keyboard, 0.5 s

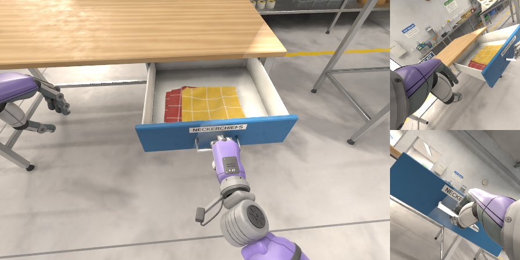R 59 452 286, -6 71 70, -6 -71 71, 0, tips 15 42 123, 21 50 125, 5 48 122, -12 48 121. L -282 277 247, 9 97 24, -34 26 -90, 26, tips 15 -27 124, 21 -68 125, 4 -68 125, -13 -68 122. Base. Head -5 52. Camera 1150, 0 79 62, 100 0 0

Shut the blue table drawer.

R> a3 w30 L> x1
